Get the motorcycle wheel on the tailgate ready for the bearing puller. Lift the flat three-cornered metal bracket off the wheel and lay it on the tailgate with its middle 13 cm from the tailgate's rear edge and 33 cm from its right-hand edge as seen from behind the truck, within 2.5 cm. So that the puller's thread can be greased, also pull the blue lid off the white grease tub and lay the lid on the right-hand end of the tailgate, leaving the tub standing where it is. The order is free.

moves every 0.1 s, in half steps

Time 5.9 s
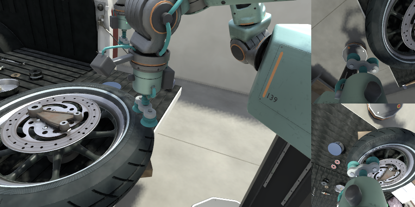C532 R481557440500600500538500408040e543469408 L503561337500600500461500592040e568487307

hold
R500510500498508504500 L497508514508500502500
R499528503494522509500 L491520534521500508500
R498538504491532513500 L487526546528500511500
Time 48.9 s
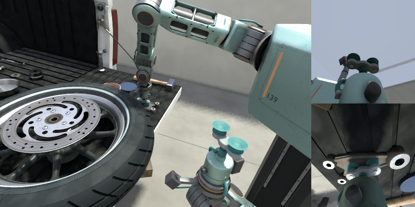C532 R503646482502599512407498536040e502526439 L540556321500400500531500405040e604622285

R500474500
R500454500
R502432499
R502412499e521428477
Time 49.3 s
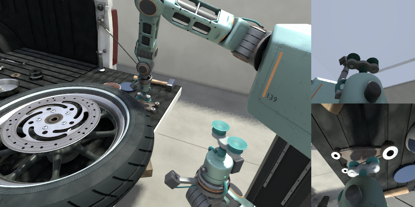C532 R503635482502599512407497536040e504517437 L540556321500400500531500405040e604622285

R500402500
R500408500
R500422500
R498452501
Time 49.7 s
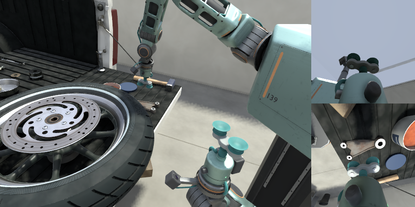C532 R503616482502599512407497536040e510501433 L540556321500400500531500405040e604622285

hold
hold
R500502500
hold
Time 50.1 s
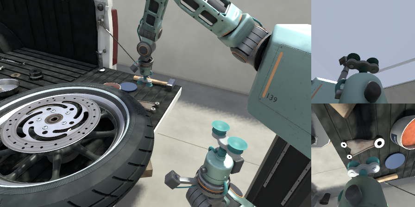C532 R503616482502599512407498536040e511500432 L540556321500400500531500405040e604622285

hold
hold
hold
hold
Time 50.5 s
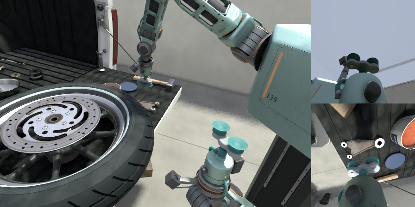C532 R503616482502599512407498536040e511500432 L540556321500400500531500405040e604622285

hold
hold
hold
hold
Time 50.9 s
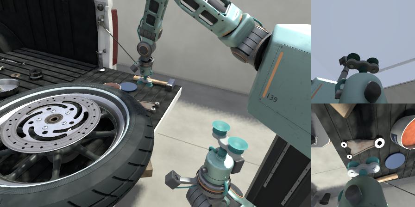C532 R503616482502599512407498536040e511500432 L540556321500400500531500405040e604622285

done
